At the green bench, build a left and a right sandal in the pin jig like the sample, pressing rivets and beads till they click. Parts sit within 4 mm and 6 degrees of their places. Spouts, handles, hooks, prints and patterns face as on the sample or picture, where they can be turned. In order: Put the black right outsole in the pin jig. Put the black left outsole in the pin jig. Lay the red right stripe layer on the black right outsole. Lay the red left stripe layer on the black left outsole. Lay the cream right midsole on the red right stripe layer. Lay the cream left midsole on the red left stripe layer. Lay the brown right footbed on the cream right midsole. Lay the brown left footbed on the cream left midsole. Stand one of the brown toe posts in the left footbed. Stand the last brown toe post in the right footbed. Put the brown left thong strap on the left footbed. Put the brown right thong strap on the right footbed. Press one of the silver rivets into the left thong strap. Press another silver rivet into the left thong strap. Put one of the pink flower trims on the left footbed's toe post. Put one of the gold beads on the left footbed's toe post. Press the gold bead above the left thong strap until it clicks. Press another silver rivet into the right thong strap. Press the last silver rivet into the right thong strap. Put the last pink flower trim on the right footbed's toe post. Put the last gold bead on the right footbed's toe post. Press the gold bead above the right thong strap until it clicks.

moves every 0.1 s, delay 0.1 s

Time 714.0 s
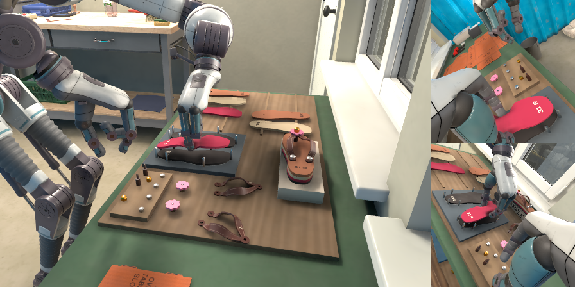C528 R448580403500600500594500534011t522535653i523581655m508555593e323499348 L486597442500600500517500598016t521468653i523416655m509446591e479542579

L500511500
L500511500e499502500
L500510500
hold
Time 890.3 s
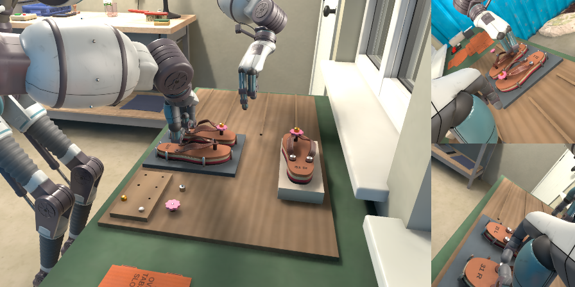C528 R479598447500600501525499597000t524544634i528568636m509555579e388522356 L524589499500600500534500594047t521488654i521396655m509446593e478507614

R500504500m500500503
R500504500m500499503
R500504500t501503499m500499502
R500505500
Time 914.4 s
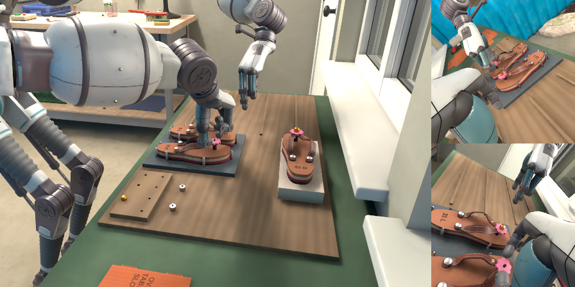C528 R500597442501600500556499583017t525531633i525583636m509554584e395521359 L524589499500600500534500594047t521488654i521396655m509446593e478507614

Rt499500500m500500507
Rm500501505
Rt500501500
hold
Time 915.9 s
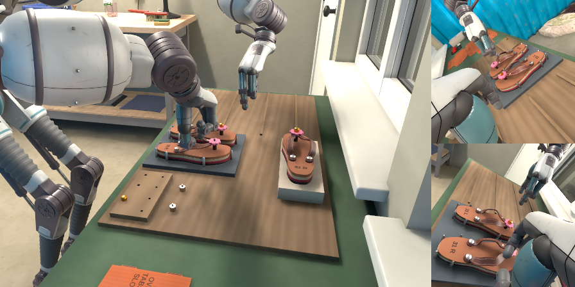C528 R488592429501600501549499587010t524536634i526579636m509554593e381518353 L524589499500600500534500594047t521488654i521396655m509446593e478507614

R464501464500492501500t500500499i500498499m500500499e464490491
R464501463500492501500i499500500m500500501
R464501463500492501500t500502500i500501500
R464502463500492501500i500501500m500500501
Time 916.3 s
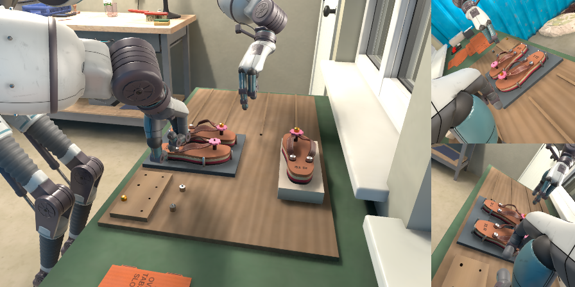C528 R472592412501600500537499593009t524536633i526578635m509554593e361514348 L524589499500600500534500594047t521488654i521396655m509446593e478507614

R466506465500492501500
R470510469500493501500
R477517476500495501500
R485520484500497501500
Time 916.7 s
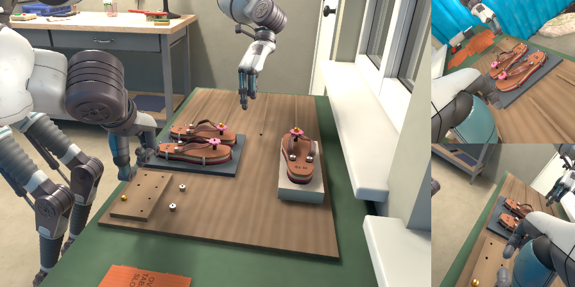C528 R460594399501600501528499596008t524538633i526579635m509554593e352512347 L524589499500600500534500594047t521488654i521396655m509446593e478507614

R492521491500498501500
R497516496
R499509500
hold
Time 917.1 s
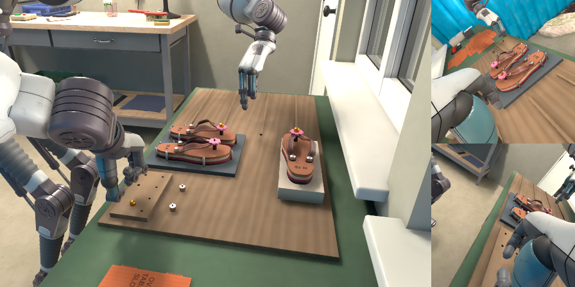C528 R455602394500600501525499597008t524538633i526579635m509554593e350513347 L524589499500600500534500594047t521488654i521396655m509446593e478507614

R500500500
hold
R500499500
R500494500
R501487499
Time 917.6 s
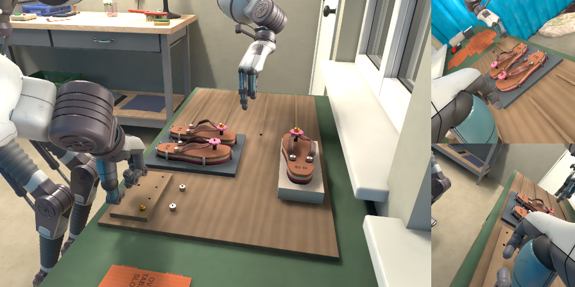C528 R455602394500600501525499597008t524538633i526579635m509554593e350514347 L524589499500600500534500594047t521488654i521396655m509446593e478507614

R506478496
R512475492
R521484486
R527499482e522502501
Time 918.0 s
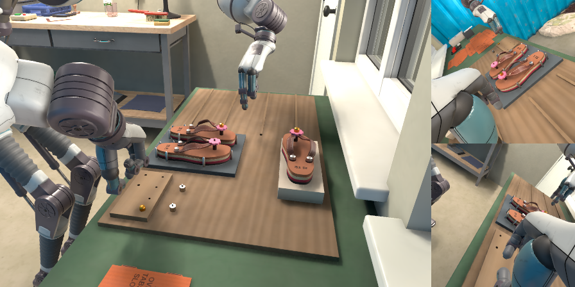C528 R459593392500600501525499597008t524538633i526579635m509554593e352513347 L524589499500600500534500594047t521488654i521396655m509446593e478507614

R523514484
R514522491
R505522496
R501516499
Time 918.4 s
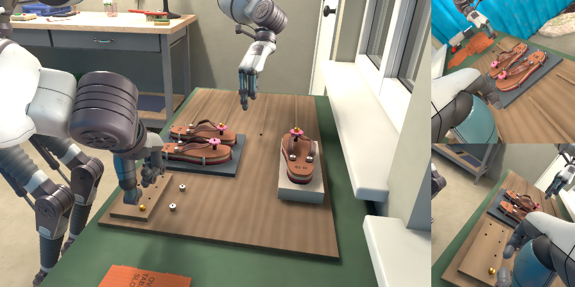C528 R467598387500600501524499597008t524538633i526579635m509554593e359515347 L524590499500600500534500594047t521488654i521396655m509446593e478507614

R500508500
hold
hold
hold
R497505502
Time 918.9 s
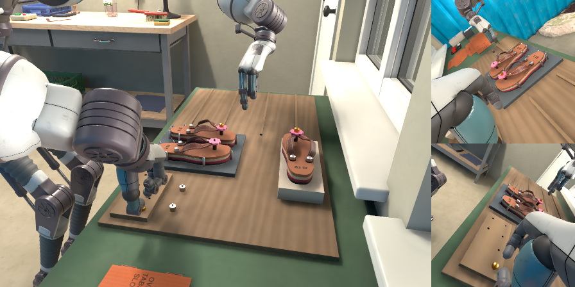C528 R467602387500600501525499597008t524538633i526579635m509554593e360516348 L524589499500600500534500594047t521488654i521396655m509446593e478507614

R494511504
R495514504
R498513502
R500508501
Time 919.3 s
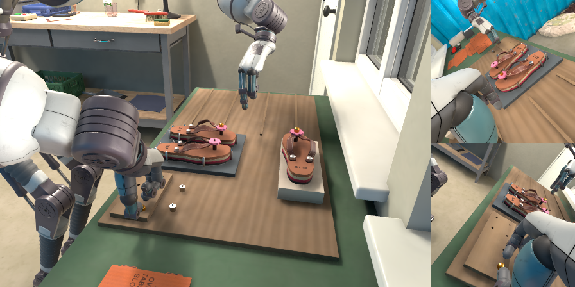C528 R465606388500600501525499597008t524538633i526579635m509554593e359517348 L524589499500600500534500594047t521488654i521396655m509446593e478507614

hold
hold
R499500500t500501500i500498500
Rt500504500i501495500
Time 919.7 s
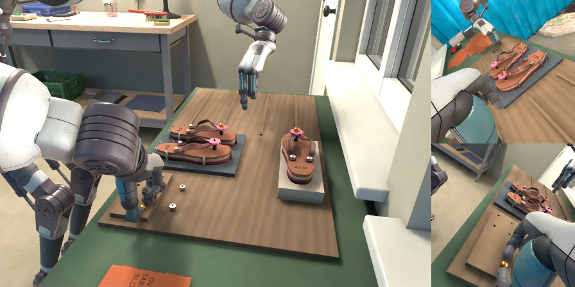C528 R465608388500600501525499597007t524538633i526578635m509554593e359517348 L524589499500600500534500594047t521488654i521396655m509446593e478507614

hold
Rt500504500i501495500
Rt500503500i500495500
Rt500503500i500495500
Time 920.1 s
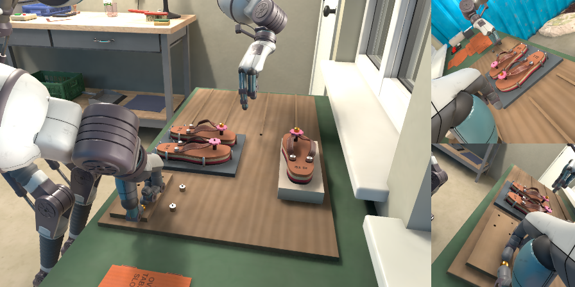C528 R465608388500600501525499597001t525542633i527573635m509554593e359517348 L524589499500600500534500594047t521488654i521396655m509446593e478507614

Rt499503500i500495500
Rt500500499i500499499m500500499
Rt501503498i501497498m500500497
Rt501506496i501495496m500499496
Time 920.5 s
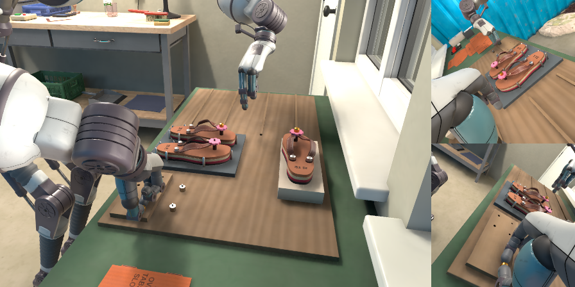C528 R465608388500600501525499597000t524543633i527570635m509554592e359517348 L524589499500600500534500594047t521488654i521396655m509446593e478507614

Rm500500496
Rt501506498i501495498m500500496
Rt501504499i501497499m500500496
Rt501503499m500500496
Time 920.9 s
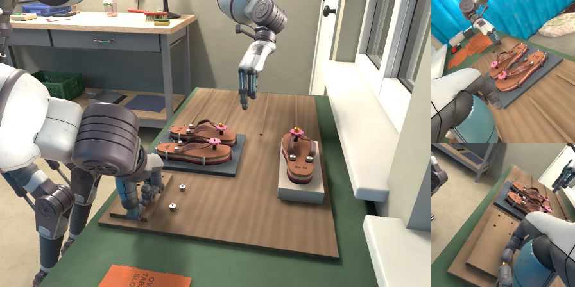C528 R465608388500600501525499597000t524543633i527570635m509554587e359517348 L524589499500600500534500594047t521488654i521396655m509446593e478507614

Ri500497499m500500496
R500499500m500500497
R500495500m500501497
R500489500
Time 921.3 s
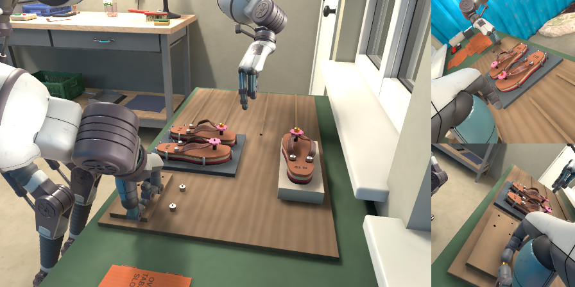C528 R465608388500600501525499597000t524543633i527570635m509554583e359517348 L524589499500600500534500594047t521488654i521396655m509446593e478507614

R500482500
R501476500
R502468502
R505463506
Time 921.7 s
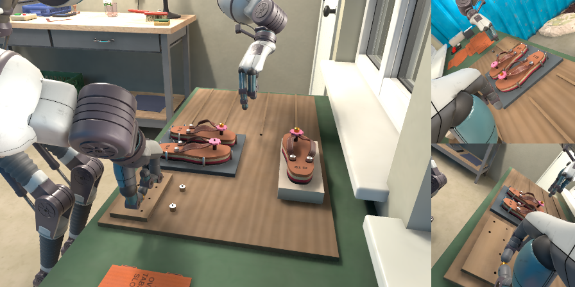C528 R465598388500600501525499597000t524543633i527570636m509555581e357515347 L524589499500600500534500594047t521488654i521396655m509446593e478507614

R513468517
R522478529e521497502
R528490538
R531496542
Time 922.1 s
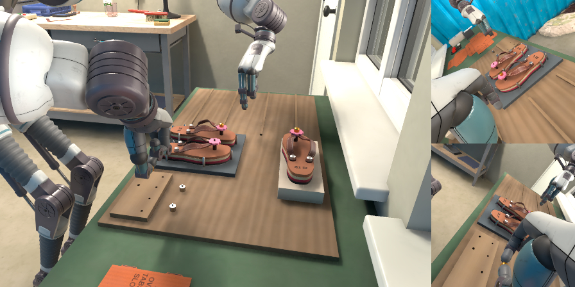C528 R473588399500600501525499597000t524543633i527570636m509555581e365513348 L524589499500600500534500594047t521488654i521396655m509446593e478507614

R531500543
R531500542
R531499542
R530500543e538504512
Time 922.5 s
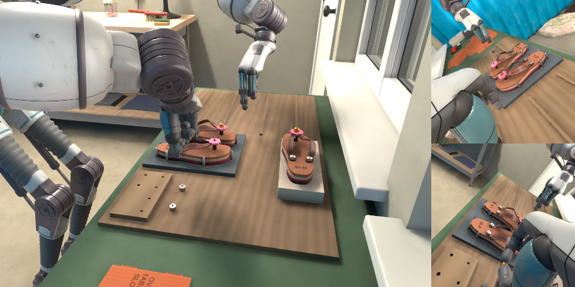C528 R484588415500600501525499597000t524543633i527570636m509555581e376516351 L524589499500600500534500594047t521488654i521396655m509446593e478507614

R530500543
R530500541i501496498
R527500537t501504498m500500499
R523501531499500499500t501505498i501495497m500501498
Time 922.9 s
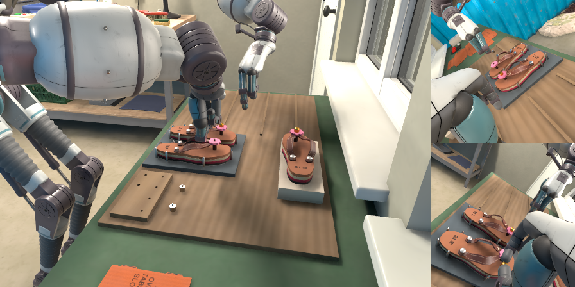C528 R498588434499600501525499597000t524543633i527570635m509555581e396519359 L524590499500600500534500594047t521488654i521396655m509446593e478507614

R516503522t501506498i501494497
R510505514t501504498i501496498
R504504506t501503499i501497499
Ri500497499m500499501
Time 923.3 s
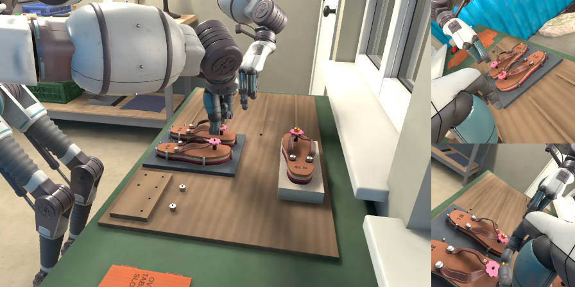C528 R502589441500600500525500597000t524543633i528569635m509556579e402520362 L524589499500600500534500594047t521488654i521396655m509446593e478507614

hold
Rm500499502
hold
R499502500
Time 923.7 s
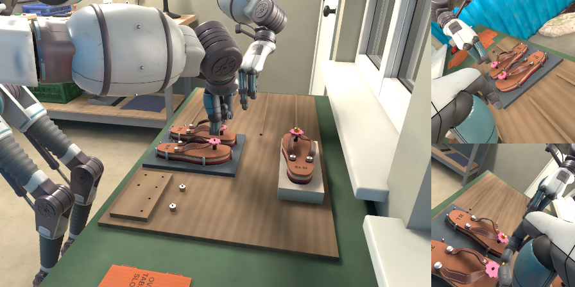C528 R502589441500600500525500597000t524543633i527569636m509555581e403520363 L524589499500600500534500594047t521488654i521396655m509446593e478507614

R497504501
R496505501
R496505501
R497505500
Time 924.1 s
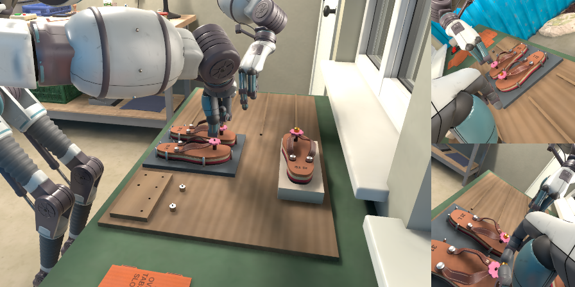C528 R501591441500600500525500597000t524543633i527569636m509555581e402521362 L524589499500600500534500594047t521488654i521396655m509446593e478507614

R498505500
R499504500
R500504500
R500504500
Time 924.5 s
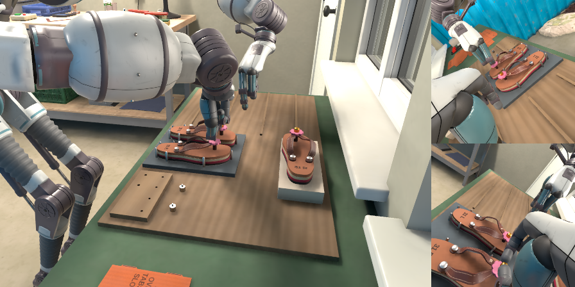C528 R500593441500600500525500597000t524543633i527569636m509555581e401522362 L524589499500600500534500594047t521488654i521396655m509446593e478507614

R500504500
R500504500
R500503500
R500502500
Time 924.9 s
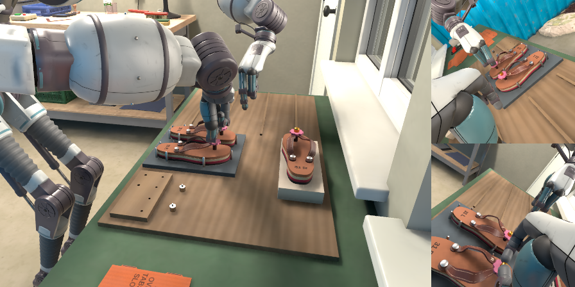C528 R500594441500600500525500597000t524543633i527569636m509555581e401523362 L524589499500600500534500594047t521488654i521396655m509446593e478507614

hold
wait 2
R500502500
R500503500
R500503500
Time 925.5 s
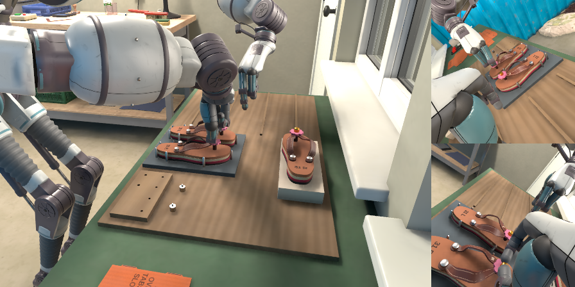C528 R501595441500600500525500597000t524543633i527569636m509555581e401523362 L524589499500600500534500594047t521488654i521396655m509446593e478507614

Rt501504498i501496498
Rm500501499
Rt501505498i501495497m500501498
Rt501508497i501493496
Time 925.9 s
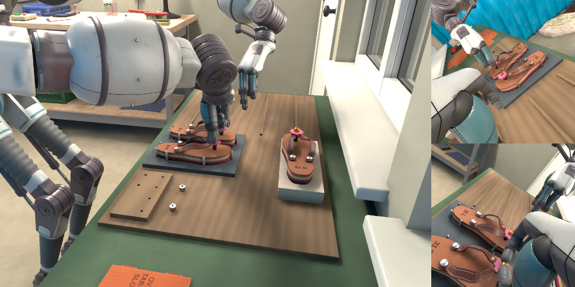C528 R501595441500600500525500597000t525543633i527569635m509555581e401523362 L524589499500600500534500594047t521488654i521396655m509446593e478507614

Rt502513495i502489494m500499500
R499501500t501512495m500500501
Rt501504498i501496498
Rt500499500i500501500m500501500
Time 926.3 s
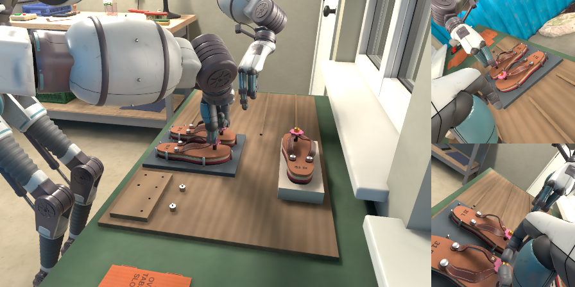C528 R500595441500600500525500597000t524543633i527569635m509555580e401523362 L524589499500600500534500594047t521488654i521396655m509446593e478507614

hold
Rt501498500
Ri500502500
Rt501496500i500504500
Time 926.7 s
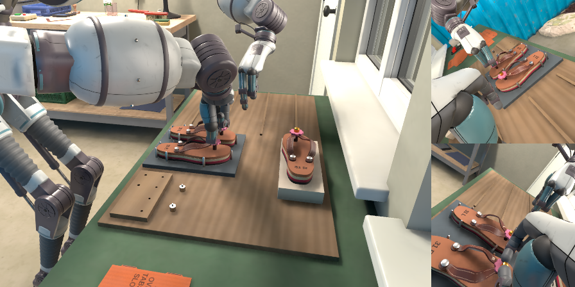C528 R500595441500600500525500597001t524542633i527570635m509556580e401523362 L524589499500600500534500594047t521488654i521396655m509446593e478507614

Rt500495500i499505500
Rt499498500i499505500m500499505
Rt499501500m500498508
R500499500m500499509
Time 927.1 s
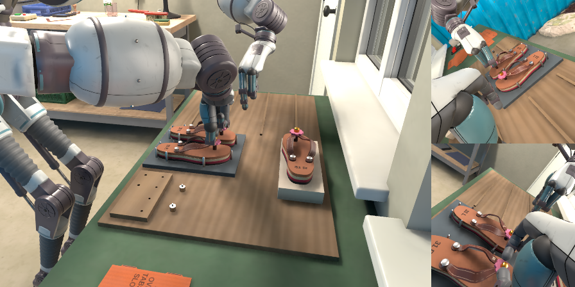C528 R500595441500600500525500597007t525538633i527575635m509556581e401523362 L524589499500600500534500594047t521488654i521396655m509446593e478507614

R500496499m500500507
R500492499
R500491499
R500492500m500500501
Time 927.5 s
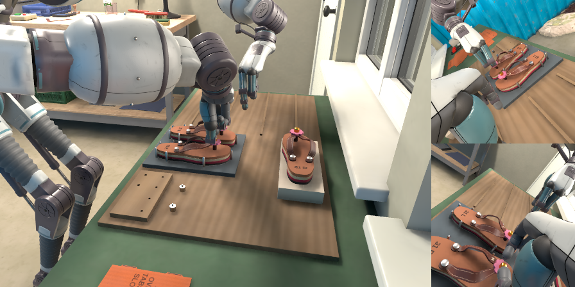C528 R500594441500600500524500597005t524540633i526577635m509555591e401522362 L524589499500600500534500594047t521488654i521396655m509446593e478507614

Rm500500501
hold
hold
Rt500503500i500497500
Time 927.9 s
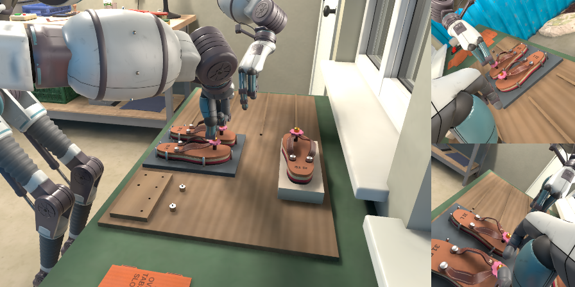C528 R500592441500600500525500597005t524540633i526577635m509555592e401522362 L524589499500600500534500594047t521488654i521396655m509446593e478507614

Rt500505500i500495500
hold
Rt500504500i501495500
Ri501495500
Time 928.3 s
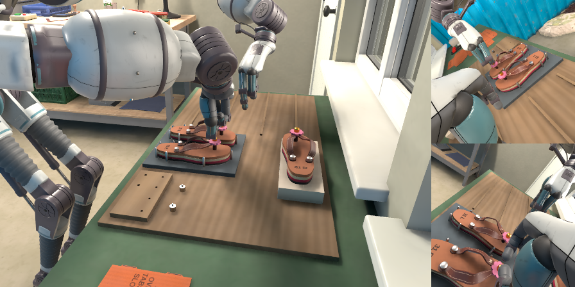C528 R500592441500600500525500597000t524544633i527573635m509555593e401522362 L524589499500600500534500594047t521488654i521396655m509446593e478507614

Rt500503500i501495500
Rt500504500i500495500
Rt500504500
R500501500t500504500i500498500e500497499
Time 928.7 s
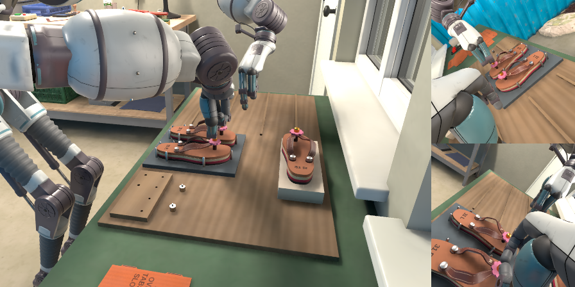C528 R500592441500600500525500597000t524548634i528566636m509555593e401522362 L524589499500600500534500594047t521488654i521396655m509446593e478507614

R500505500t500501499i500498499
R500508500t501502498i501496498m500499496
R500510500i501497499
R500510500m500500496
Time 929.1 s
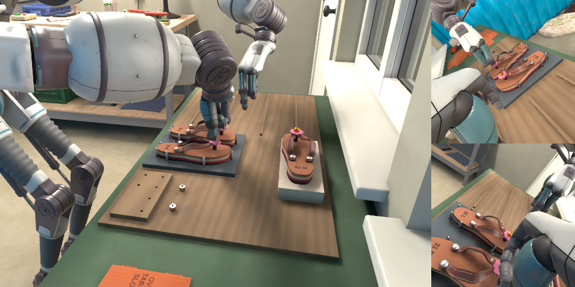C528 R500594441500600500525500597000t524549633i528565635m509554590e401522362 L524589499500600500534500594047t521488654i521396655m509446593e478507614

R499512499t501507497i501493497m500500497
R499515499t502513494i502488494m500500496
R500517499t502516492i502486492m500500496
R500519499i503486493m500500496
